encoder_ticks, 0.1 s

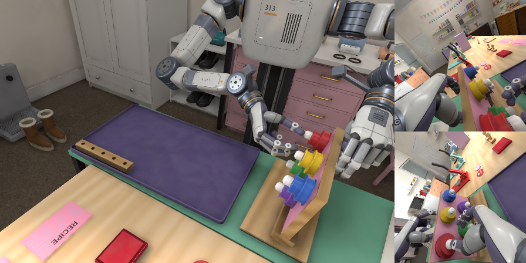R joints 45 20 -66 108 15 -41 144, 528 148 148, 10 99 -7, 90 -12 -42, 33, tips 16 22 125, 24 70 125, 6 70 125, -9 40 66, -21 39 60. L joints 111 64 -120 118 40 -43 81, 589 247 162, 28 -15 -95, -96 2 -28, 46, tips 15 -16 124, 22 -77 126, 7 -77 125, -10 -40 66, -21 -39 59. Torso joints 645. Base. Camera 1085 122 535, -73 -31 -60, -43 90 6
2556,2279,1298,3281,2217,1579,3688,33,16,22,125,24,70,125,6,70,125,-9,40,66,-21,39,60,3305,2779,679,3390,2507,1561,2965,46,15,-16,124,22,-77,126,7,-77,125,-10,-40,66,-21,-39,59,645,0,0,2048

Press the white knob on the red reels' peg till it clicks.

2554,2256,1296,3270,2201,1564,3690,31,13,25,124,24,70,125,6,71,125,-9,40,66,-21,39,60,3306,2775,679,3392,2508,1568,2959,46,15,-15,125,25,-77,126,7,-77,125,-10,-40,66,-21,-39,59,645,0,0,2048
